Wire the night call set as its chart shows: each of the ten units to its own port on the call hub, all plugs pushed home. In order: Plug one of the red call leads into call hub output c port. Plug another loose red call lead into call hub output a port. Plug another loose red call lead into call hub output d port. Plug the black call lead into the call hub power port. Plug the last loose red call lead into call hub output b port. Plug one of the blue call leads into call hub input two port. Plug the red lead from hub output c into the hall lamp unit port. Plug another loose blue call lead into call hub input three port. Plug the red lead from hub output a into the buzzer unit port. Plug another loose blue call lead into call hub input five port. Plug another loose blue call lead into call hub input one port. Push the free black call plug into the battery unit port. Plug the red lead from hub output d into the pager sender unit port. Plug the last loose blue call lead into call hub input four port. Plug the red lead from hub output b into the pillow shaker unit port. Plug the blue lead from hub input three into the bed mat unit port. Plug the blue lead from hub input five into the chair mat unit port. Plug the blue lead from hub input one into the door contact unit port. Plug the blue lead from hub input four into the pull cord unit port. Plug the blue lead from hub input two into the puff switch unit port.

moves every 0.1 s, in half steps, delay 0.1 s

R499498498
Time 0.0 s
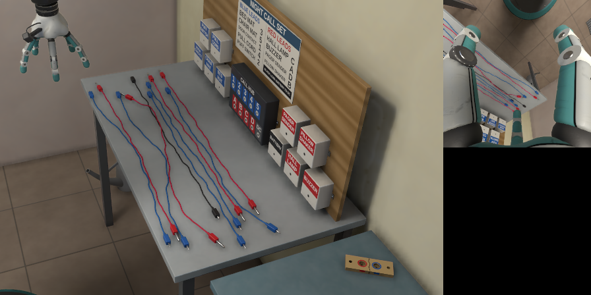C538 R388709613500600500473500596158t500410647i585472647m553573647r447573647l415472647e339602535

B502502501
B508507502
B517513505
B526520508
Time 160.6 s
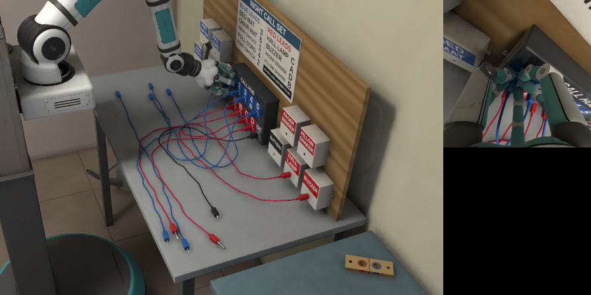C538 R517769696580549535524527407030t500477646i519494644m513518645r487520646l478489646e442642654

R494486496505500491500i515495503m505507501l492501501
R491480495502500499500i514495503
R485476491493500514500t500499500i512496502l501500500
R477470488488500527500t500499500i510497502
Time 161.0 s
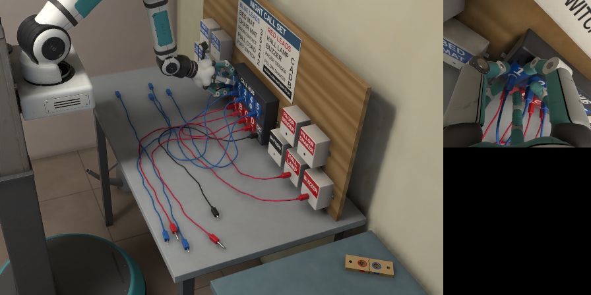C538 R515766695581547536525528407049t500468646i532490646m519526646r481526647l468490647e439638653

R466462482486500532500
R457458475486502532500i497501500
R455460461492508521500i493502499
R460468443498516510500
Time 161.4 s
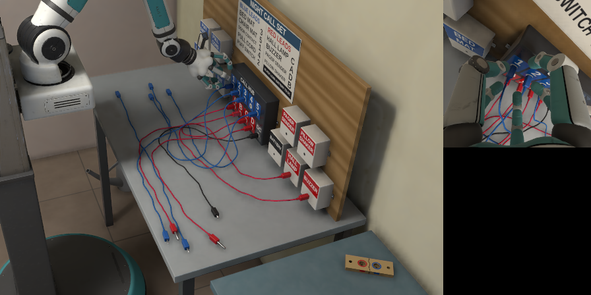C538 R507759691569566529518523404050t500467646i538488647m519527646r481526647l469490647e429624645

R470484421499526503500
R480494404500534500500
R489504394500538500500
R495508391501540502500
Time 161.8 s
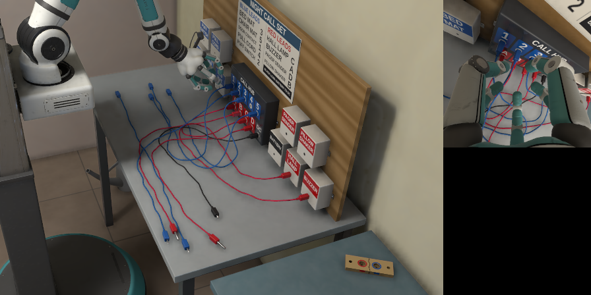C538 R501756673572568515498523403050t500467646i532489646m519527646r481526647l469490647e426619640

R497512392499540503500
R500514393498538501500i499500500
R502516393500538500500
R503516392500540500500
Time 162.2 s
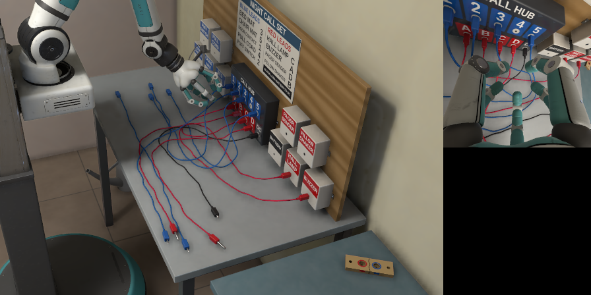C538 R501759650572569494471523407050t500467646i532489646m519527646r481526647l469490647e429620636

R505516391500540500500
R506516393498540501500
R504518394498538501500
R505518395500538500500
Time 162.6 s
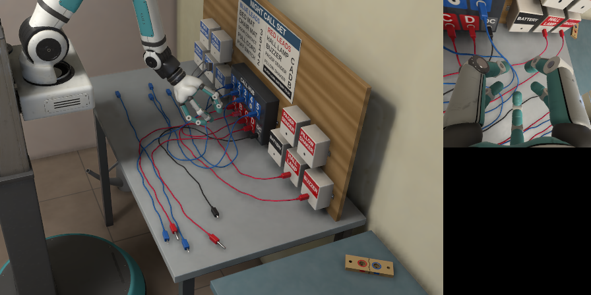C538 R502763626567569474445523420050t500467646i531490646m519527646r481526647l469490647e435622630

R506518393500540500500
R506518393500540500500
R507518395500538500500
R505520395499538503500
